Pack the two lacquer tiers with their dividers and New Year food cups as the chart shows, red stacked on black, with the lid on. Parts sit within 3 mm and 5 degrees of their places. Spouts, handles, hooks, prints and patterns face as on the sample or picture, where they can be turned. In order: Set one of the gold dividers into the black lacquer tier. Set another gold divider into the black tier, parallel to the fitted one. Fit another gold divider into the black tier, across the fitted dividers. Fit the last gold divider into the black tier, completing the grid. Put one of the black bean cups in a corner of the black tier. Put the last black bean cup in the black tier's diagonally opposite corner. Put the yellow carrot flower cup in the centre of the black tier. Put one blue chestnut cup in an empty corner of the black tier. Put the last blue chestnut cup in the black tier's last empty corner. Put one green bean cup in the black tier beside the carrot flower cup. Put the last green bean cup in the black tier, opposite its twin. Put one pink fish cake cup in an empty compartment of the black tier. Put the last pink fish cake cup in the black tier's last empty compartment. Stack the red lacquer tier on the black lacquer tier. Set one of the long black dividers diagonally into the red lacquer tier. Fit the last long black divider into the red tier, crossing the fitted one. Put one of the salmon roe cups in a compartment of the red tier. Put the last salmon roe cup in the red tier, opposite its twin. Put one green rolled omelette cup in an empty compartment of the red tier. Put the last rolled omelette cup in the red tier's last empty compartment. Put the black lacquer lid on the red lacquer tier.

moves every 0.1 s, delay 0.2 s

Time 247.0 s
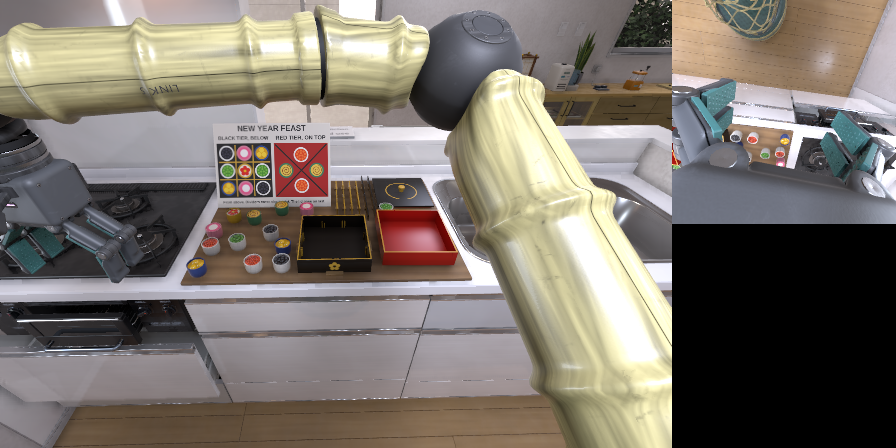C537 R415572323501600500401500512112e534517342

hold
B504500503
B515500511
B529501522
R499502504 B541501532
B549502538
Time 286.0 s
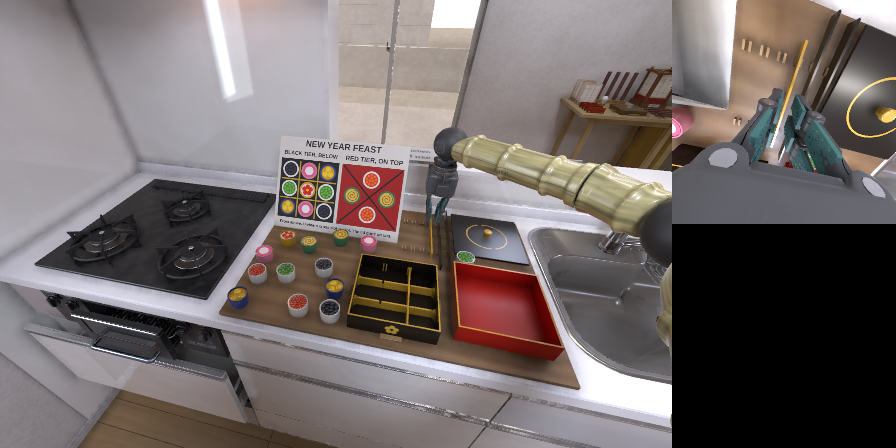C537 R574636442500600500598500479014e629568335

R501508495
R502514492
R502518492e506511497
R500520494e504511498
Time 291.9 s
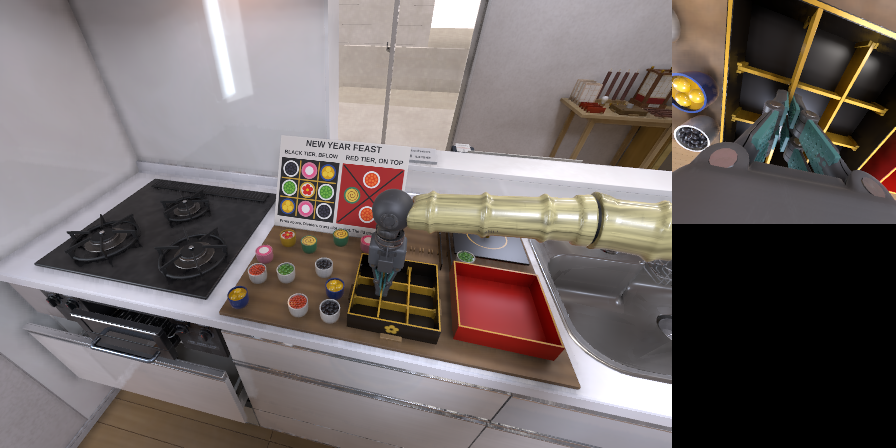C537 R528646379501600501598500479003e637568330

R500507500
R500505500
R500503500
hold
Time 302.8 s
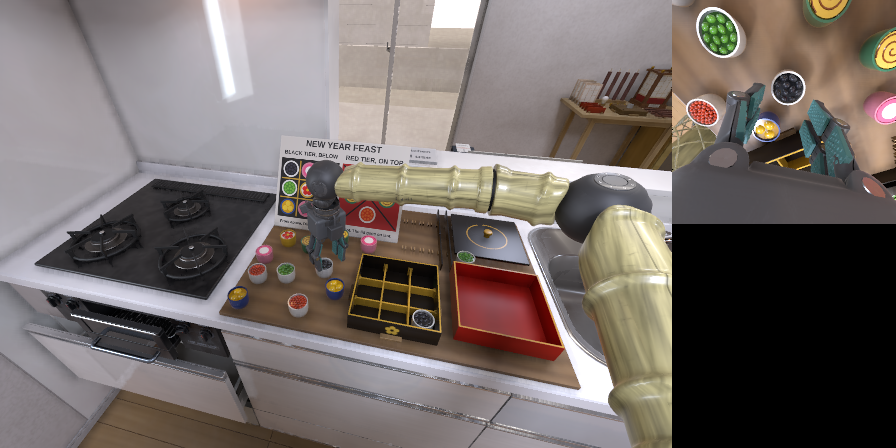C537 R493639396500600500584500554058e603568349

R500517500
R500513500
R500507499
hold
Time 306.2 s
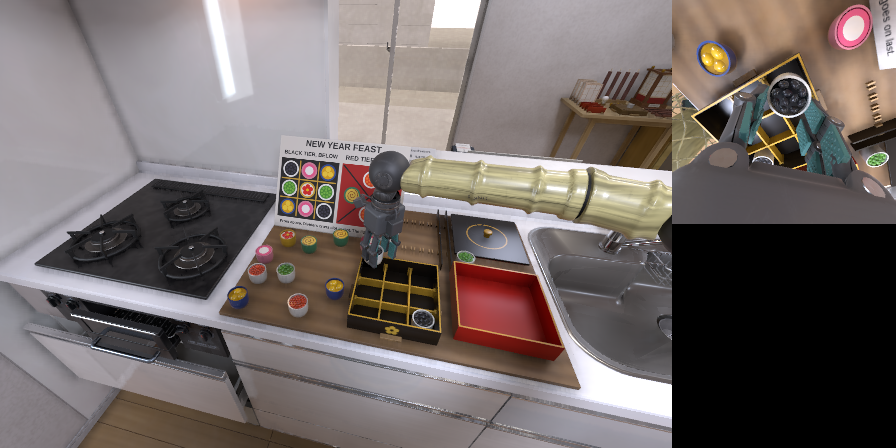C537 R527632392500600500584500554049e631563333

hold
R499504499e501506500
R499509499
R500514499
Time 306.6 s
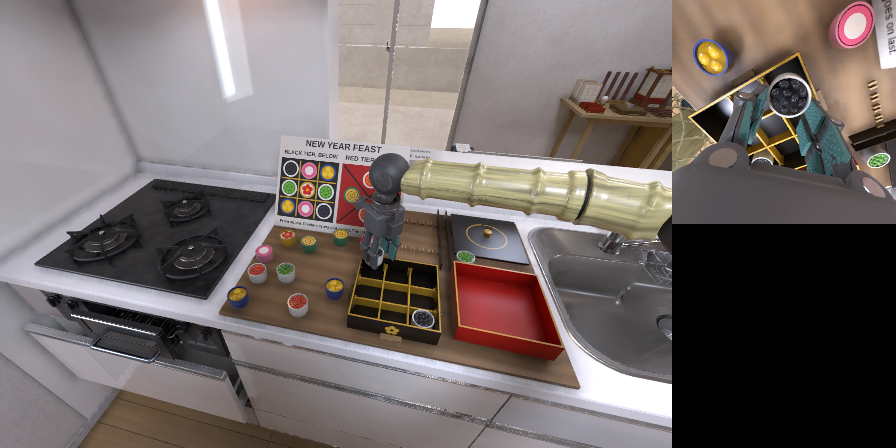C537 R527632392500600500584500554049e632564333

R500516500
R500518499
R500518499
R500517500
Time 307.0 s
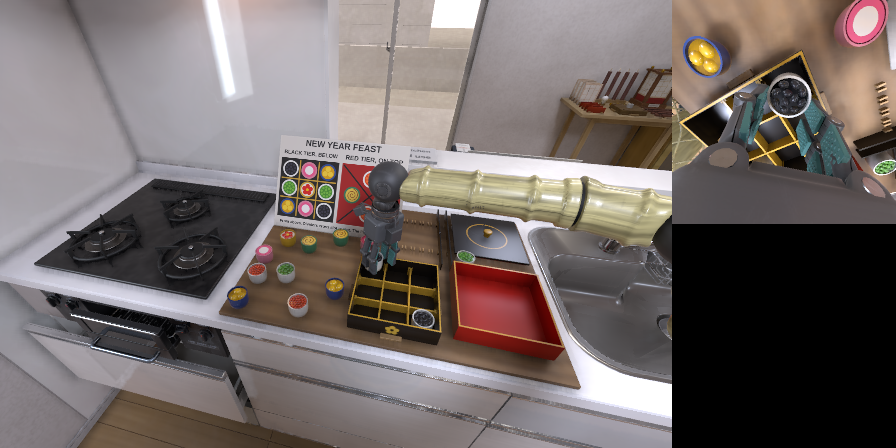C537 R527637392500600500584500554049e632567334

R499513500
R499509500
R499505500501500500510
R500502500500500500504
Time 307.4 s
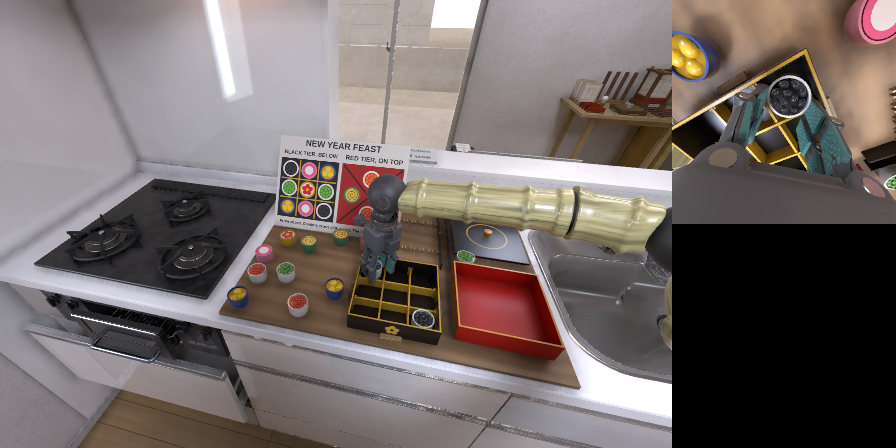C537 R527645392500600500584500554049e631570334

hold
hold
hold
hold
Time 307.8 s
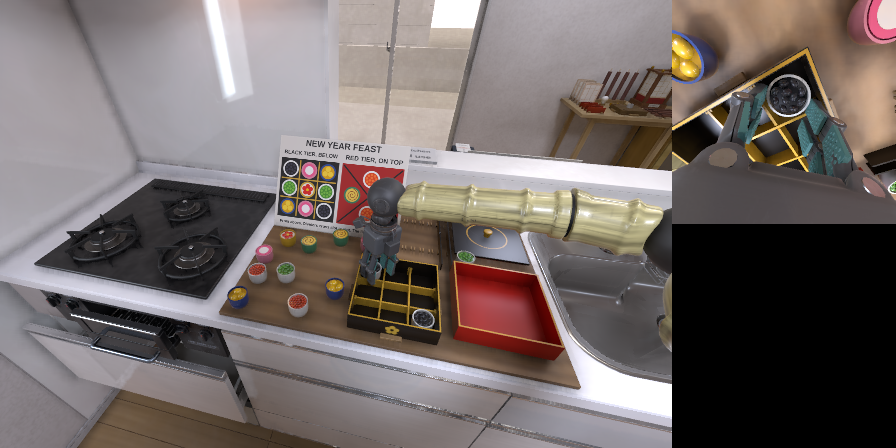C537 R527646392500600500584500554053e631570334

hold
hold
hold
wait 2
R500494500
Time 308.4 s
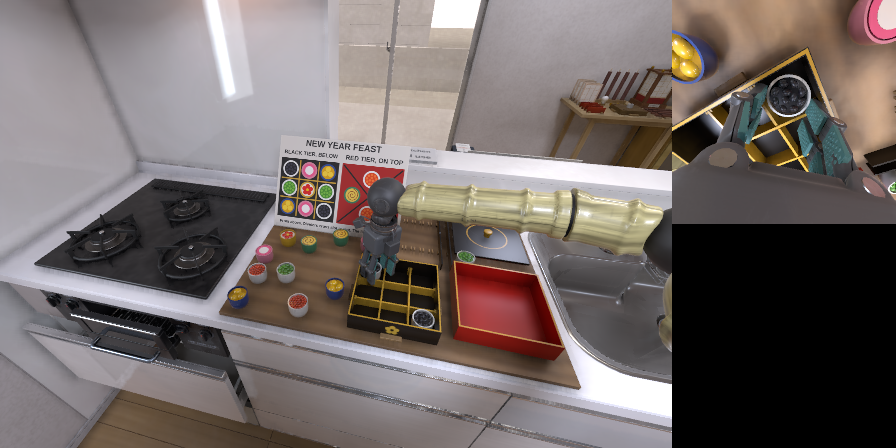C537 R527646392500600500584500554053e631570334

R499487500e501496499
R498479501e499492500
R494474504500500500505e496489502
R482472512500499500500e484487510
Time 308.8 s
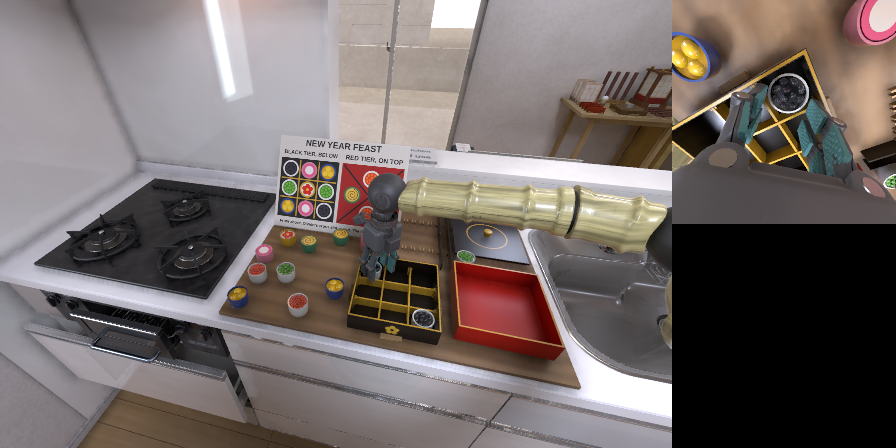C537 R526641392500600500584500554053e631568334

R468475519e470489519
R459481524500499499500e460492524
R455488527500498499500
R455494527
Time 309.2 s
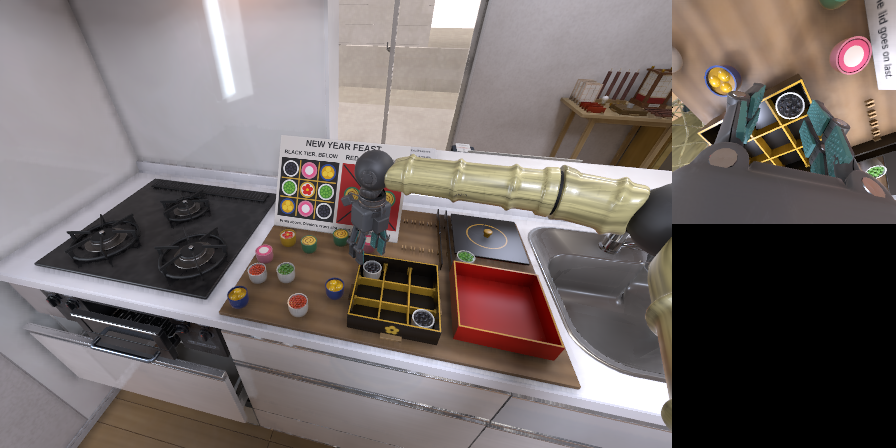C537 R514630400500600500583500555058e620564341

R454496528501499500500
R454498528501499500500
R454500527501499500500e452505517
R455502527501498501500
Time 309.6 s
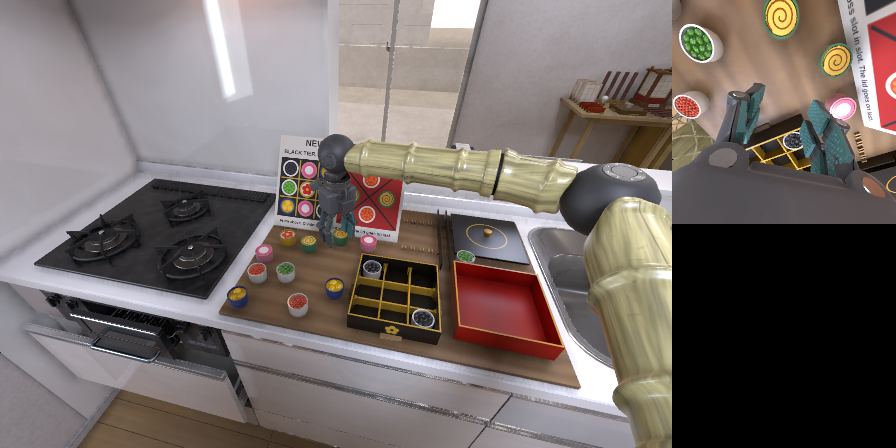C537 R497628410501600500582499557058e603563349

R455503528
R455505528501499500500
R455509527
R461513523501499500500
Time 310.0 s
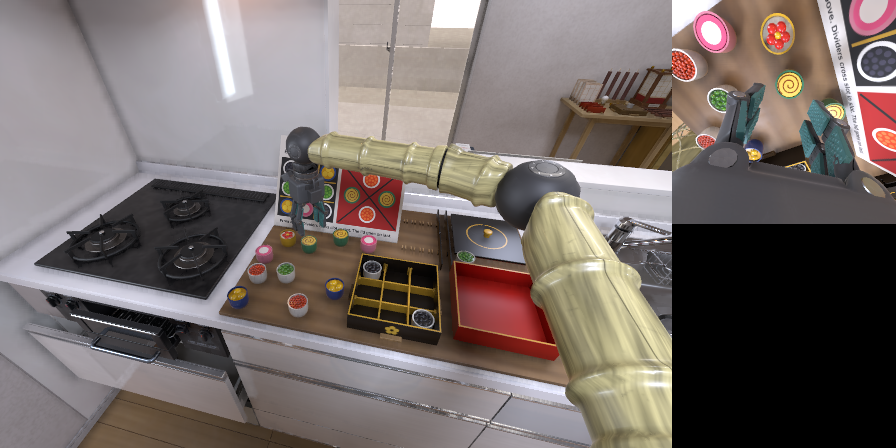C537 R474629424501600499581500559058e574565357

R469516519
R482515512502499500500
R492512505
R499507502
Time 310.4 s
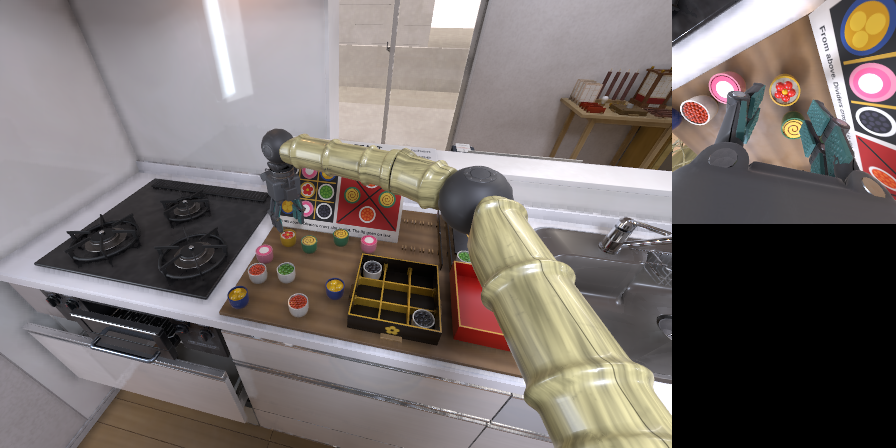C537 R461635432501600499580499560058e556570358

R501503501
hold
hold
R500505500500499500500
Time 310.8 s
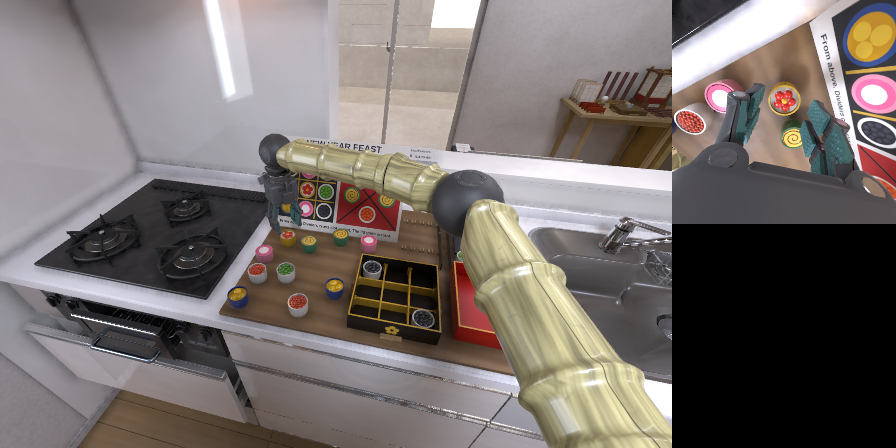C537 R460637432501600500580499560058e555571358

R501511501
R501517501500499500500
R500518500
R500516499
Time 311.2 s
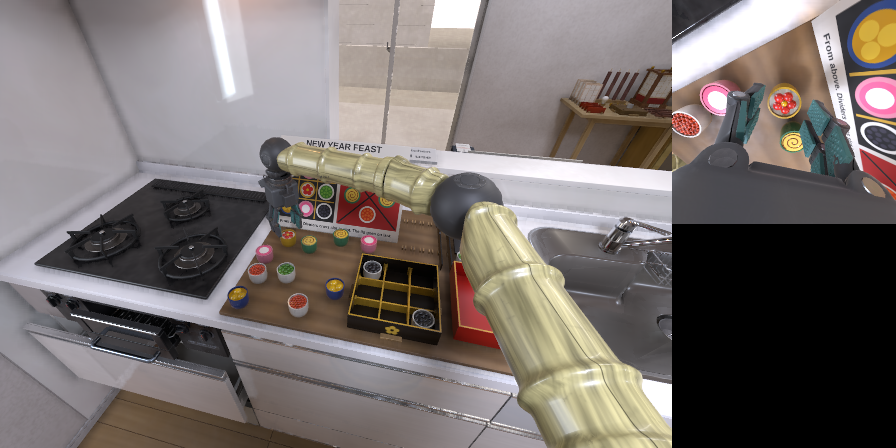C537 R461641433501600500579499561058e555573359

R500513500
R500507500
hold
hold
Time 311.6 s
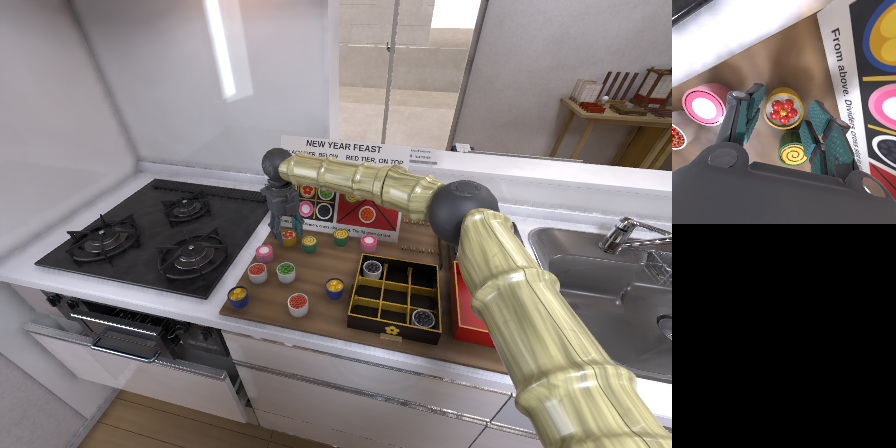C537 R461647433501600500579499561058e555576359

R499499500500500500489
hold
R500500500
hold
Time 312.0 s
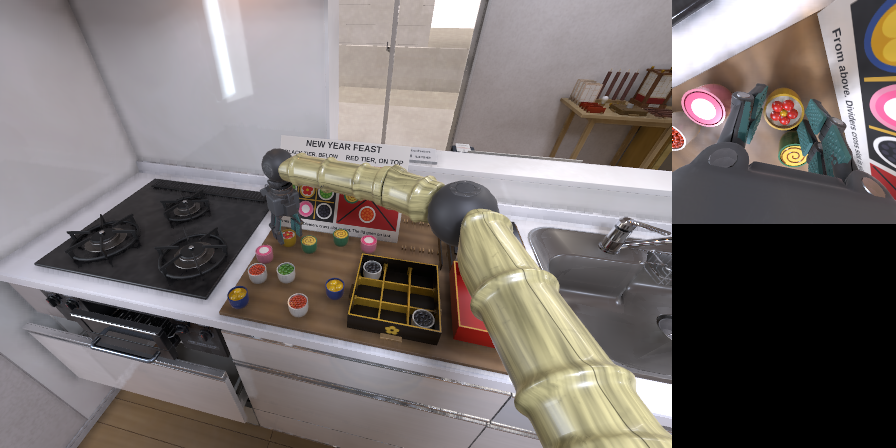C537 R460647433501600500579499561048e555576359

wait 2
R500495500
R500488500
R502477499500498500500
R505469496500496500500
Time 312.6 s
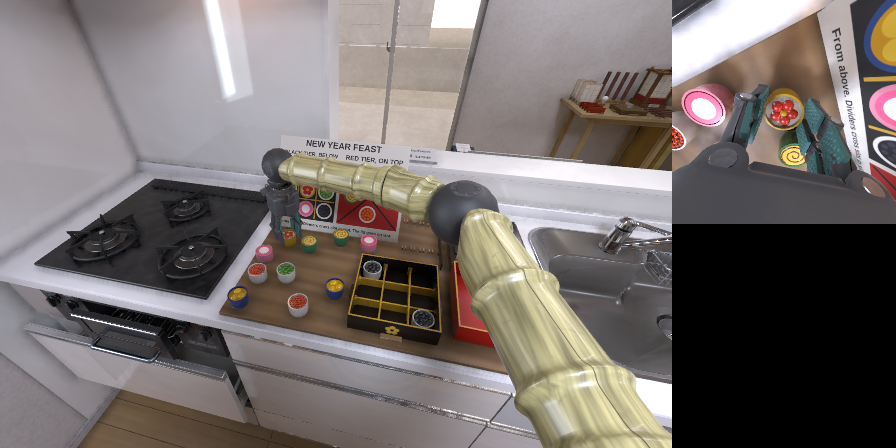C537 R461646433501600500579499561048e555574359

R514465489500494500500e522483499
R524465482500492500500e537484497
R533471476500491500500e546484495
R538478472499490500500
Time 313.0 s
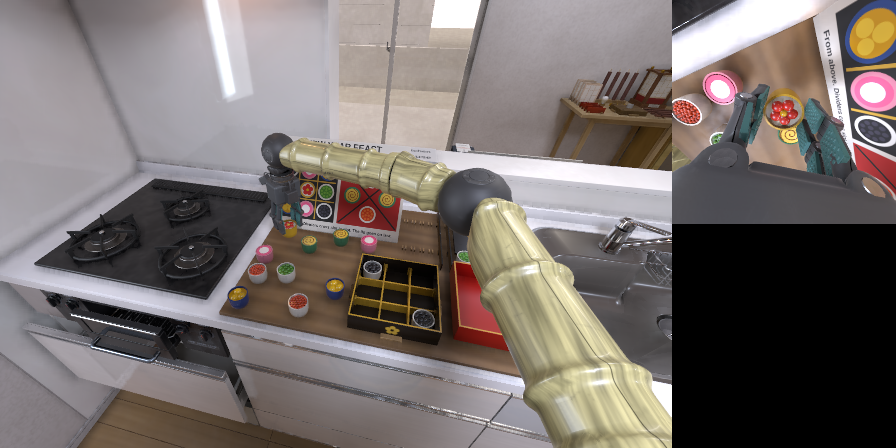C537 R464634430501600501576499565048e560569358

R539486470499491500500
R541490469499491500500
R542493468499491500500
R542496468499492500500
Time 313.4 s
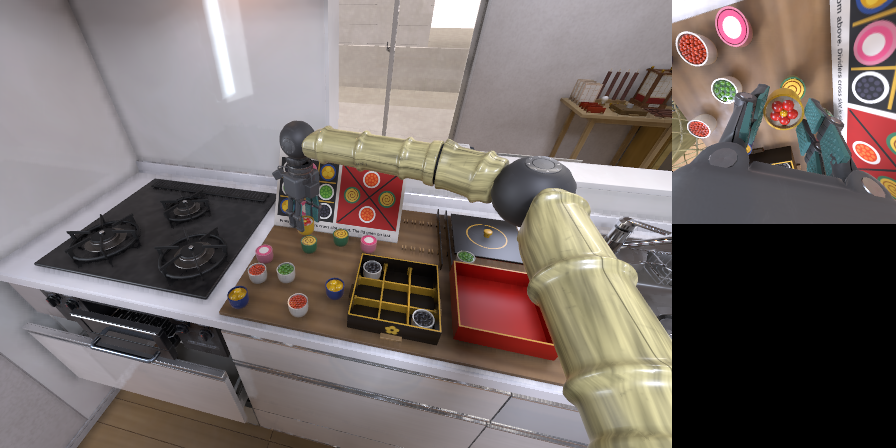C537 R481624417501600501565498576048e587562354

R541499468499492500500
R542500468499492500500e547502481
R542500468499492500500e546503479
R542502469499492499500e545503477
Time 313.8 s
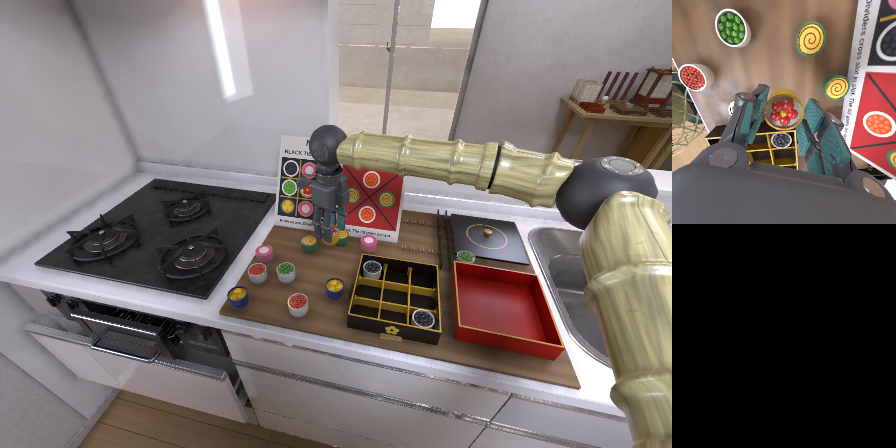C537 R499622404500600502554498584048e609560346

R542503469499492499500
R541504469498492500500
R541506469498492500500
R540509469499492500500
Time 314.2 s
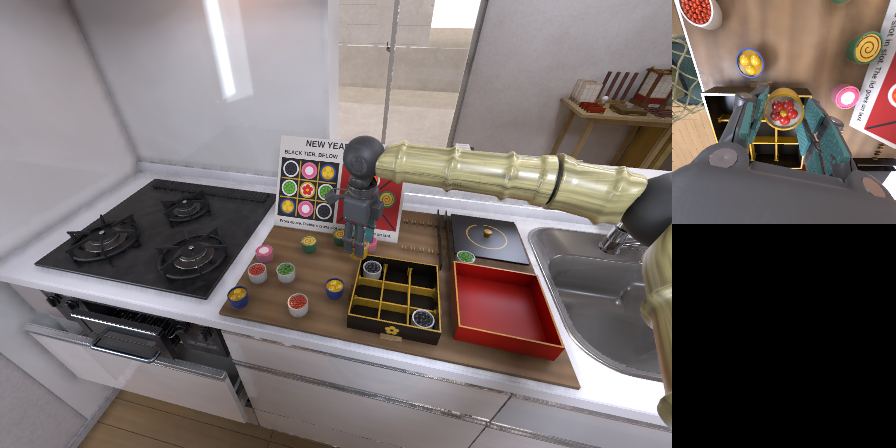C537 R515623392501600502545498589048e624561338

R534513473499492500500e533510474
R527516479499493499500e526511479
R516516488499496499500e513509489
R506513495499498499500
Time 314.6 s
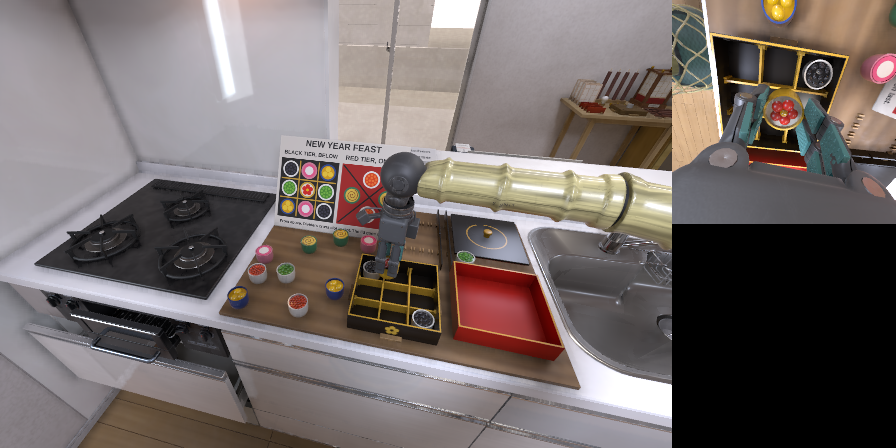C537 R534627378500600501533499595048e643564324

R501507499
R500502500
R500499500500500500500
hold
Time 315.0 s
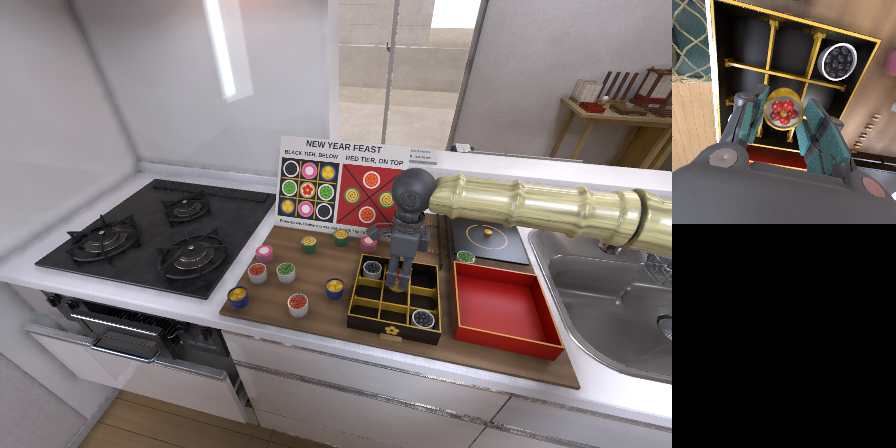C537 R537632376501600500530500595048e645566323

hold
R499500500
hold
R499500500
hold
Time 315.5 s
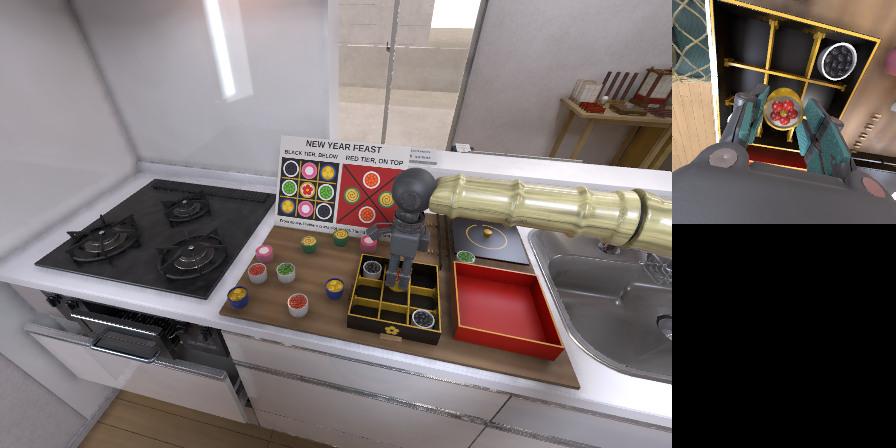C537 R537632376501600500530500595048e645566323

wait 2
R499504499
R499509499
R499514500
R499517500
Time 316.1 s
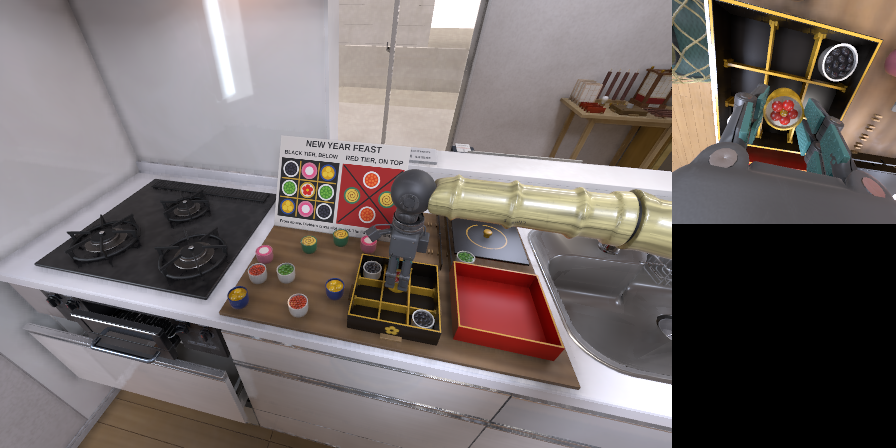C537 R536634376501600500530500595048e644567323

R500519500
R500518499
R500515500e501511500
R499512500
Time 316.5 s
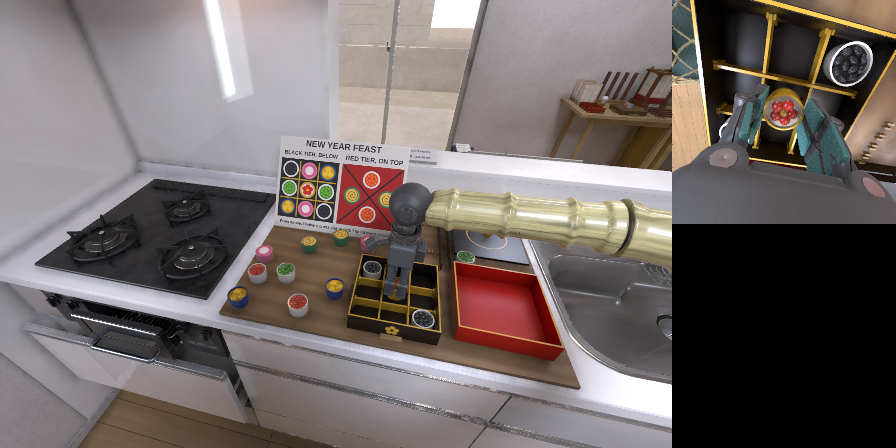C537 R537641376501600500530500595048e644570323

R499509500
R499506500501500500505
hold
hold
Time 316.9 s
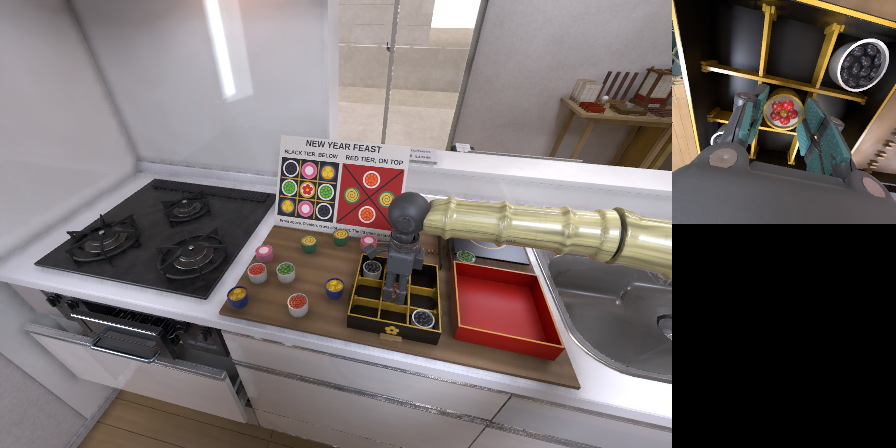C537 R536646376501600500530499595050e644573324

hold
hold
hold
hold
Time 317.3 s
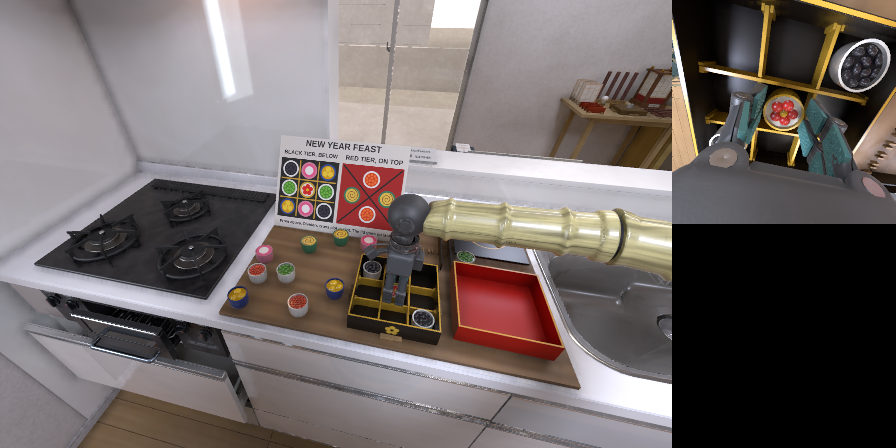C537 R536646376501600501530499595053e644573324

hold
R501500499
hold
hold
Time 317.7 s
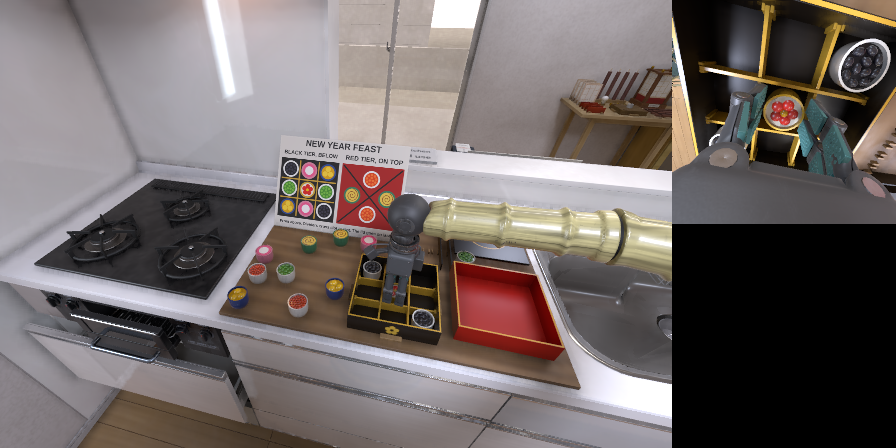C537 R536646376501600501530499595053e644573324

hold
R499495500
R499489500
R498481500500498500500
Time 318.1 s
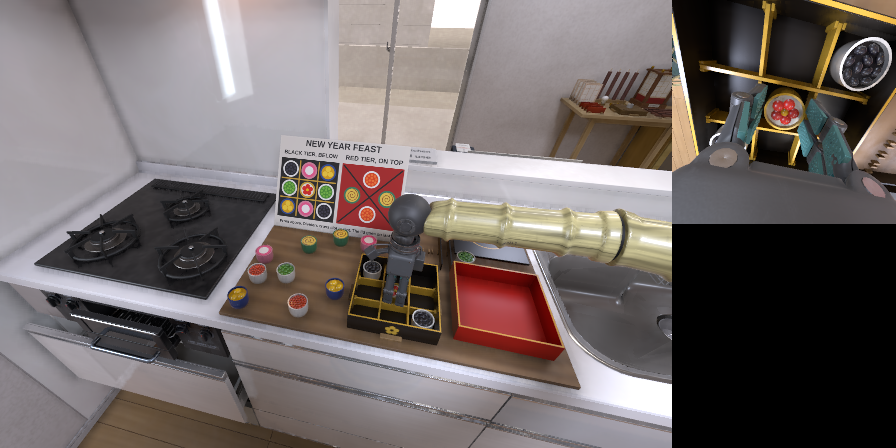C537 R537646376501600501530499595053e644573323

R494475500500495500505
R484475500500490500500
R473478501500485500500e483492515
R464484501500483500500e475496521
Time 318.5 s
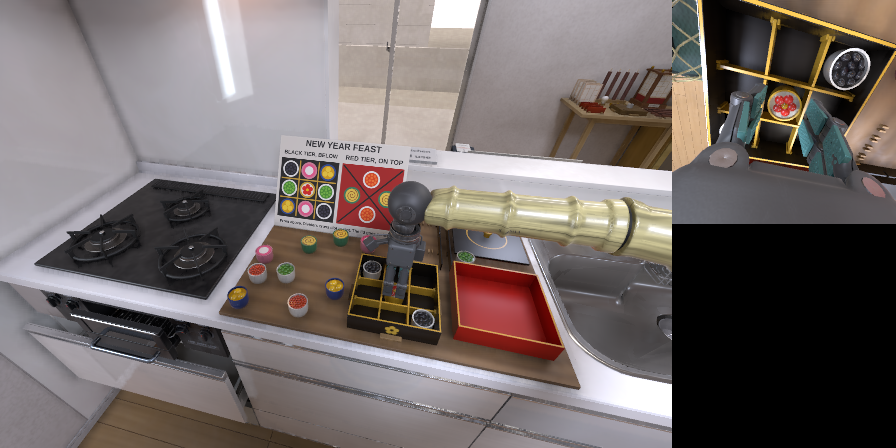C537 R533636376500600501522499598058e642567325

R459488502500482500500
R456491502500482500500
R454493502500482500500
R452495501500482500500e460500525
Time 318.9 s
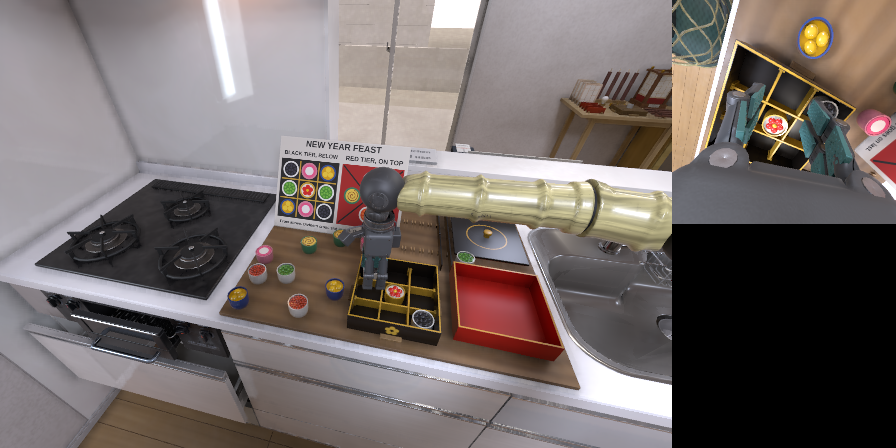C537 R519631376500600501498499600058e633566332

R451496501500482500500e459502524
R450498501500482500500e459500522
R449499502500482500500e456499521
R449500502500482500500e456501519
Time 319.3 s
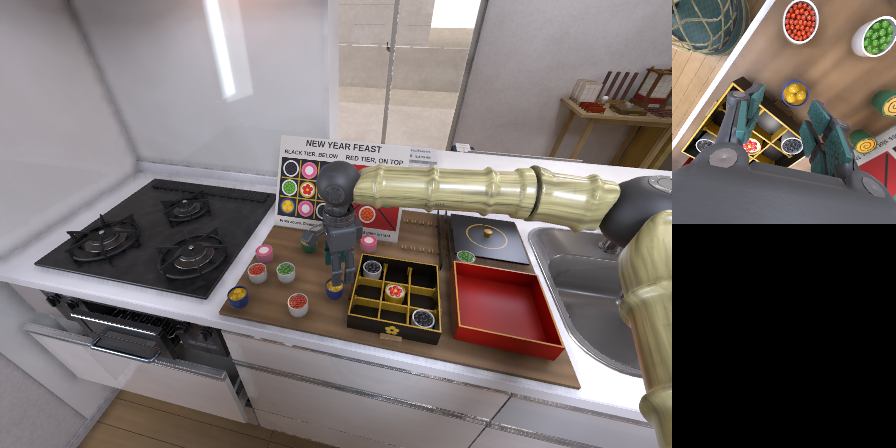C537 R495629377501600500468500595058e611564345

R449500502501483501500e455503517
R449501501501483501500e455502515
R450502501500482500500e455503513
R451503502500482500500e455504511
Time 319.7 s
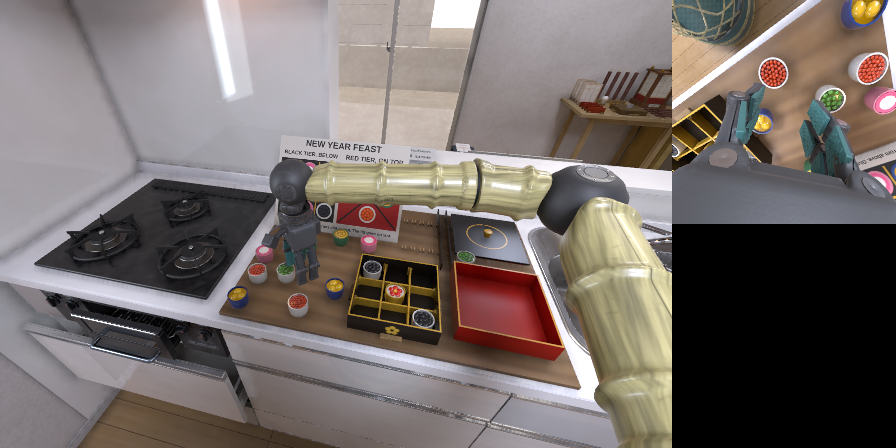C537 R473629378501600501444500583058e591565353

R452505502500482501500e456505509
R454506501501482501500e458505507
R457508501501482500500e460507505
R464511501501484500500
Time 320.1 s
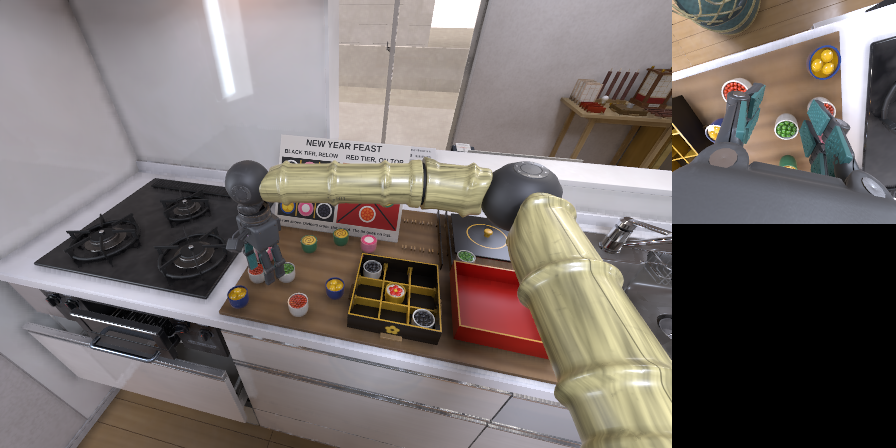C537 R452630378501600500423500564058e570567357

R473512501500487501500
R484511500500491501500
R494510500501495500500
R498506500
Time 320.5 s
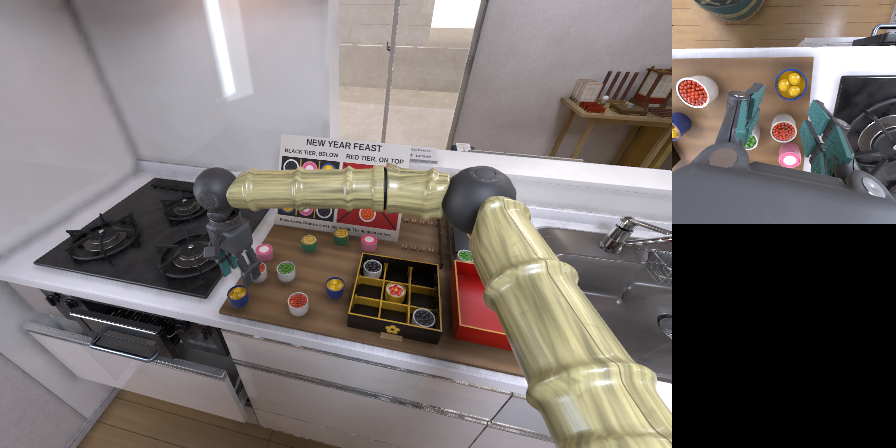C537 R439635378501600500412501547058e558569358

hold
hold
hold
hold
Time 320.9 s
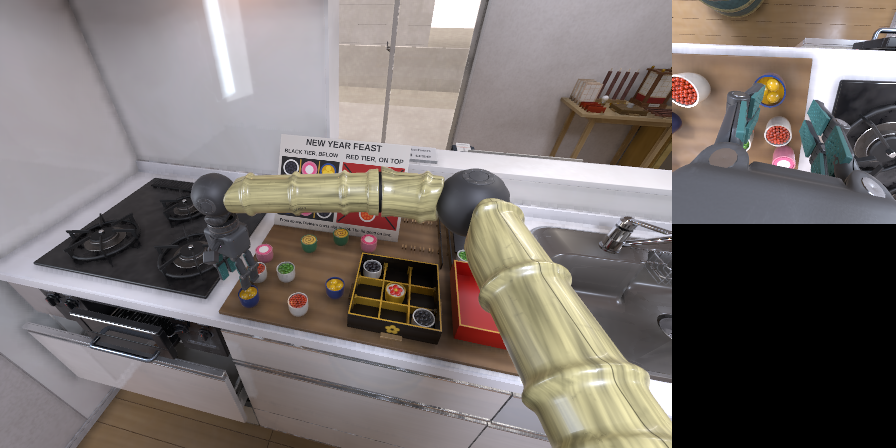C537 R439636379501600501411500546058e557570359

hold
R500499500500502500500
R500498500500504500500
R500497499500508500500
R501496499500512500500
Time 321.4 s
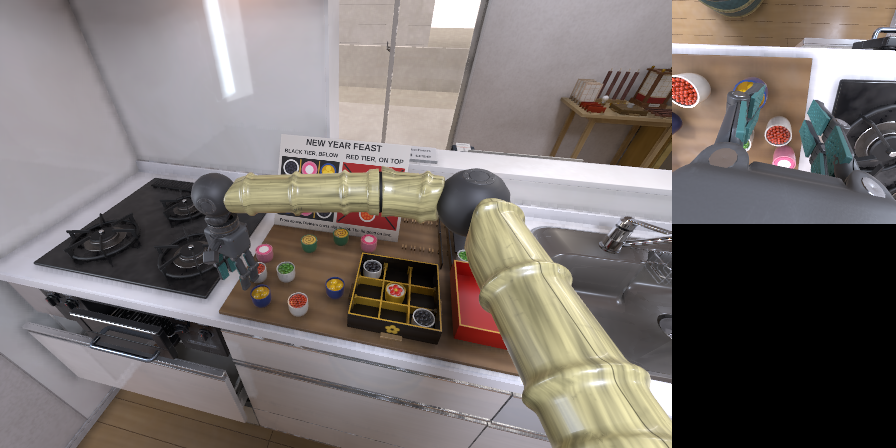C537 R439636379501600501412500547058e557570358

R502495498500515500500
R503495498500517500500
R504496498500518500500
R504497498500519500500e505500500
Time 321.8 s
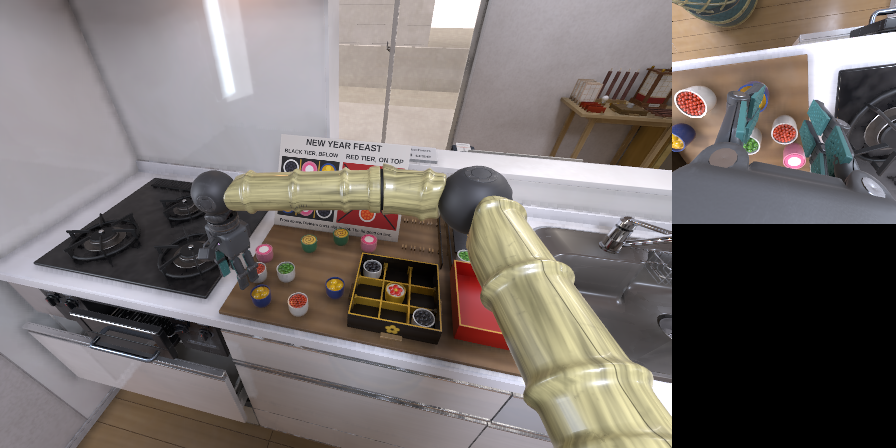C537 R439635378501600501421500561058e558568358

R504498497500519500500
R505498497500518500500
R506498497500518500500
R506498497500518500500
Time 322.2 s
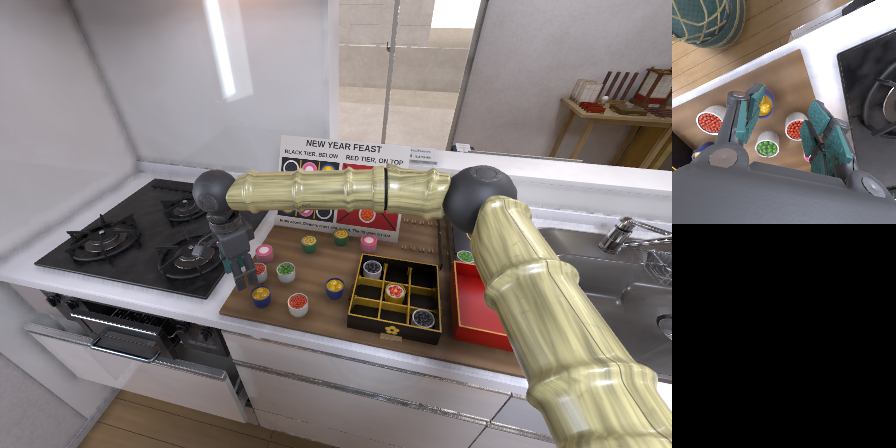C537 R441634377501600501444500583058e560568358

R506499497500518500500
R505499497500518500500
R505499496500518500500
R506499496500518500500e506502500
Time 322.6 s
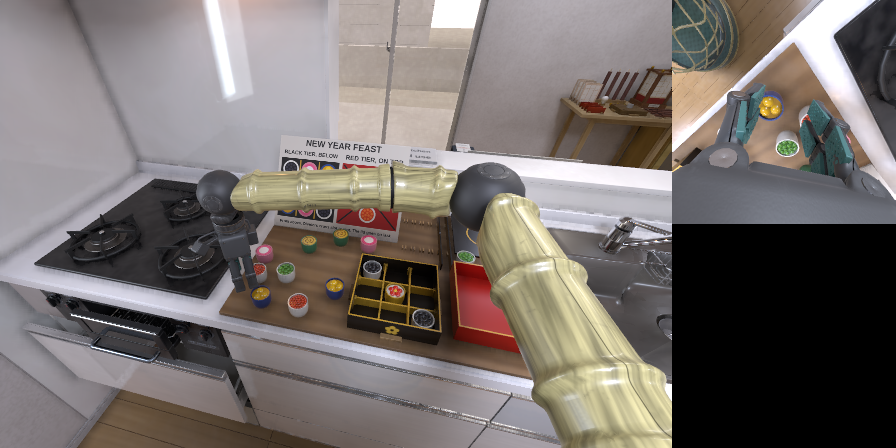C537 R444633376501600501465499594058e562567358

R506499496500519500500e507503500
R506500497499518500500e508498499
R506501496499518500500e507498499
R506500496500518500500
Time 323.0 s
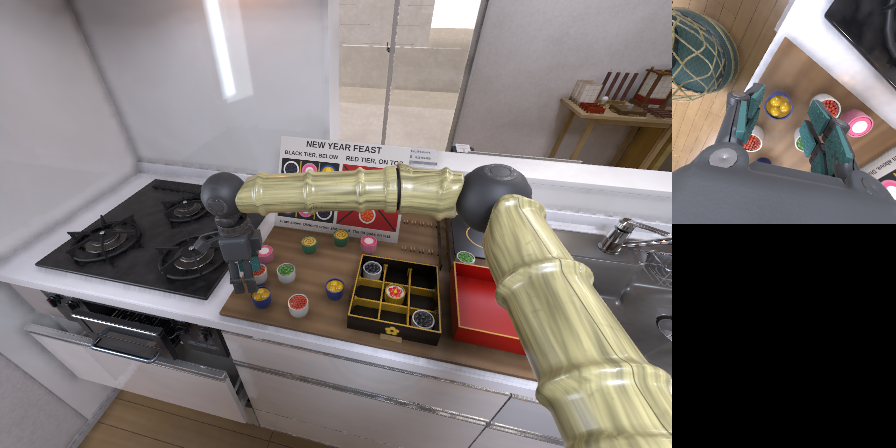C537 R446634374501600501493499600058e565568358

R506500497500518500500
R506501497500518500500
R506501497500518500500
R505500497500518500500
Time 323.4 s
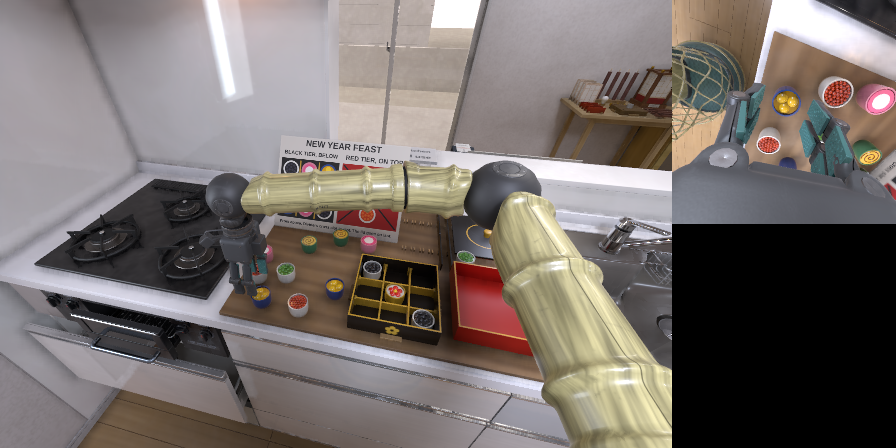C537 R449634373501600500524500597058e569566358

R505501497500518500500
R505502497500518500500
R505503497500518500500e505504500
R504503497500518500500e504504500
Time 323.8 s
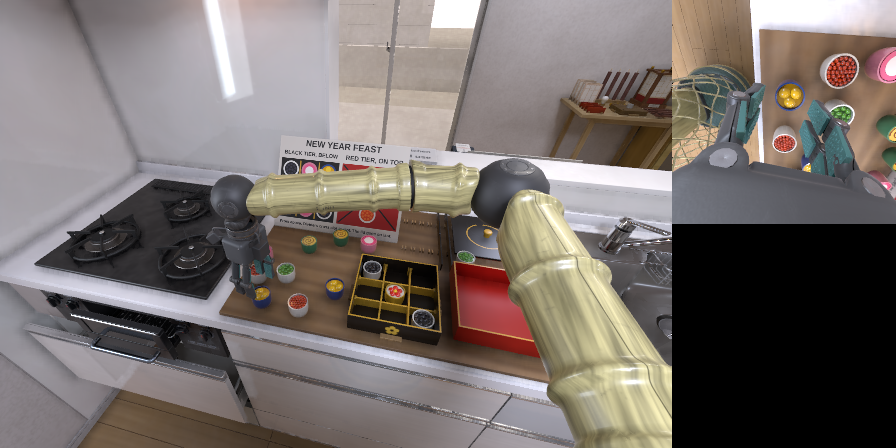C537 R451634372501600500547499588058e571565357

R504503497500518500500
R504504498500518500500
R502504499500516500500
R501504499500513500500
